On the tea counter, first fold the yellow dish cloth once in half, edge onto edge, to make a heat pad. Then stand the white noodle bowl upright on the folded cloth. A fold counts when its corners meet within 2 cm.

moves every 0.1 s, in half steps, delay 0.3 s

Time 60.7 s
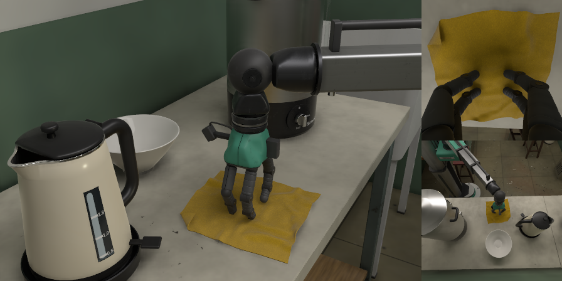C526 R513615422500600500547500588041t519471647i518528646m482529646r482471646e538554422

hold
Ri500501500
hold
hold
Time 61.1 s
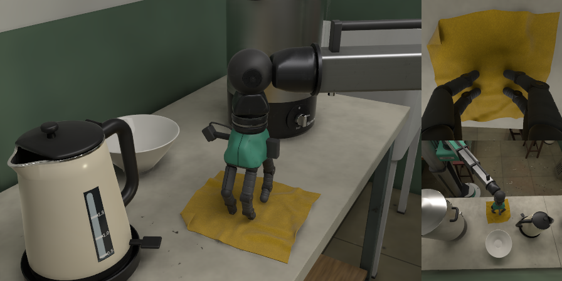C526 R513615422500600500547500588042t519471647i518529646m482529646r482471647e538553422

hold
hold
Rr500501500
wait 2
Rt500505500i500496500m500495500r500505500
hold
Rt500505500i500495500r500505500
Rt500505500i500495500m500495500r500505500
Rt500505500i500495500m500495500r500505500
Rt500505500i500495500r500505500
Rt500505500i500496500m500495500r500505500
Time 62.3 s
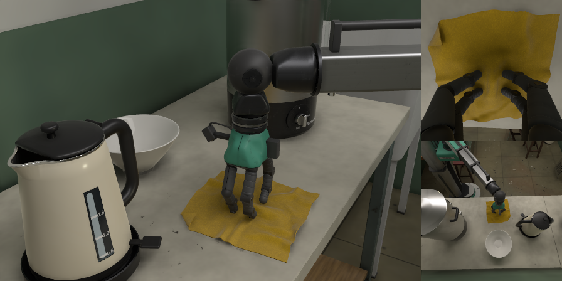C526 R513615422500600500547500588033t519476647i518525646m482524646r482476646e538553422

Rt500505500i500496500m500496500r500505500
Rt500505500i500496500m500496500r500505500
Rt500505500i500496500m500496500r500505500
Rt500505500i500496500m500496500r500505500
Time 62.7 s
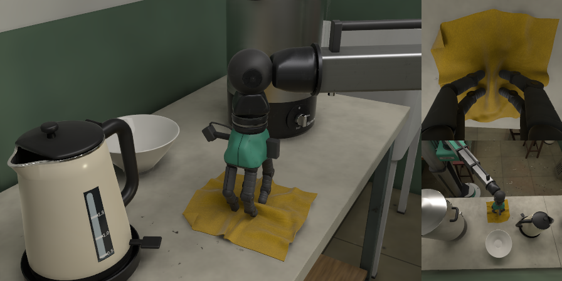C526 R513615422500600500547500588021t519483647i518520646m482519646r482482646e538553422

Rt500505500i500496500m500496500r500505500
Rt500505500i500496500m500496500r500505500
Rt500505500i500496500m500496500r500505500
Rt500505500i500495500m500496500r500505500
